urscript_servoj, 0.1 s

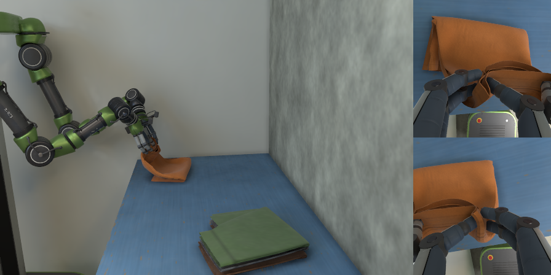R joints -29 19 100 27 -77 116, 590 97 944, 40 6 -91, -1 -100 -7, 2, tips 0 -11 142, 12 6 142, -12 10 144. L joints 10 12 110 49 -101 90, 591 210 944, 41 -7 -91, -2 -100 7, 1, tips 0 10 142, 12 -8 144, -12 -8 144. Torso joints 613. Base. Camera 929 -1550 1408, -5 97 -24, 100 4 -3
servoj([-0.5134, 0.3354, 1.7373, 0.4671, -1.3455, 2.0251]) # right
rq_move(251) # right
set_thumb([0.000, -0.011, 0.142]) # right
set_index([0.012, 0.006, 0.142]) # right
set_middle([-0.012, 0.010, 0.144]) # right
servoj([0.1748, 0.2093, 1.9178, 0.8480, -1.7680, 1.5697]) # left
rq_move(252) # left
set_thumb([0.000, 0.010, 0.142]) # left
set_index([0.012, -0.008, 0.144]) # left
set_middle([-0.012, -0.008, 0.144]) # left
set_torso([0.613])
set_base([0.000, 0.000, 0.0000])

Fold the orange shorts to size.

servoj([-0.5130, 0.3364, 1.7375, 0.4644, -1.3421, 2.0202]) # right
rq_move(255) # right
set_thumb([0.000, 0.013, 0.128]) # right
set_index([0.012, -0.008, 0.135]) # right
set_middle([-0.012, -0.009, 0.135]) # right
servoj([0.1743, 0.2104, 1.9174, 0.8486, -1.7623, 1.5656]) # left
rq_move(254) # left
set_thumb([0.000, -0.013, 0.128]) # left
set_index([0.012, 0.009, 0.135]) # left
set_middle([-0.012, 0.009, 0.135]) # left
set_base([0.000, 0.000, 0.0001])
